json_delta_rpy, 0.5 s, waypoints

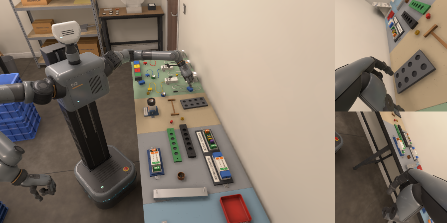R 445 -444 149, 31 -17 -94, 29 95 -8, 17, tips 17 23 123, 26 69 125, 6 44 75, -13 40 66. L 307 694 136, 18 31 -93, -93 37 -6, 53, tips 16 1 123, 28 -93 125, 6 -44 75, -13 -40 67. Base. Camera 1154 -430 1050, -52 55 -65, 72 69 0

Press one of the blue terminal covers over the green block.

{"right": {"position": {"x": 0.1, "y": 0.1, "z": 0.1}, "thumb": {"thumb_x": 0.1, "thumb_y": 0.1, "thumb_z": 0.0}, "index": {"index_x": 0.4, "index_y": 0.0, "index_z": 0.0}, "middle": {"middle_x": 0.0, "middle_y": 0.0, "middle_z": 0.1}, "ring": {"ring_x": 0.0, "ring_y": 0.1, "ring_z": 0.0}}, "left": {"position": {"x": -30.3, "y": 70.1, "z": -52.3}, "rotation": {"roll": 0.5, "pitch": 0.0, "yaw": 12.4}, "thumb": {"thumb_x": -0.4, "thumb_y": 0.4, "thumb_z": -0.1}, "index": {"index_x": -0.2, "index_y": -0.6, "index_z": -0.1}, "middle": {"middle_x": 0.0, "middle_y": -0.2, "middle_z": 0.2}, "ring": {"ring_x": -0.1, "ring_y": -0.2, "ring_z": -0.8}}}
